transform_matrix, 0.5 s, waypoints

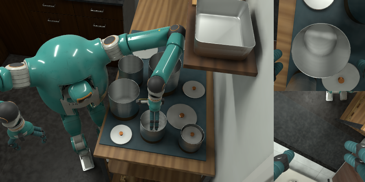R 353 -258 1113, 0 0 -100, 0 100 0, 82, tips 0 -50 146, 12 49 147, -12 49 147. L 397 291 1034, 0 0 -100, -91 41 0, 122, tips 0 71 145, 12 -68 146, -12 -69 146. Base. Camera 945 -44 2051, -56 25 -79, 41 91 0
right matrix: -1.000 0.001 0.003 0.353 0.001 1.000 -0.004 -0.258 -0.003 -0.004 -1.000 1.113; gripper: 0.082; thumb: 0.000 -0.050 0.146; index: 0.012 0.049 0.147; middle: -0.012 0.049 0.147
left matrix: -0.412 -0.911 0.003 0.397 -0.911 0.412 0.004 0.291 -0.005 -0.001 -1.000 1.034; gripper: 0.122; thumb: 0.000 0.071 0.145; index: 0.012 -0.068 0.146; middle: -0.012 -0.069 0.146
base: 0.000 0.000 0.000

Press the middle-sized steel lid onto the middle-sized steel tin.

right matrix: -1.000 0.001 -0.001 0.353 0.001 1.000 0.000 -0.258 0.001 0.000 -1.000 1.114; gripper: 0.083; thumb: 0.000 -0.051 0.146
left matrix: -0.414 -0.910 -0.002 0.385 -0.910 0.414 0.022 0.253 -0.020 0.011 -1.000 1.044; gripper: 0.087; thumb: 0.000 0.058 0.145; index: 0.012 -0.043 0.146; middle: -0.012 -0.043 0.146
base: -0.001 0.000 0.000
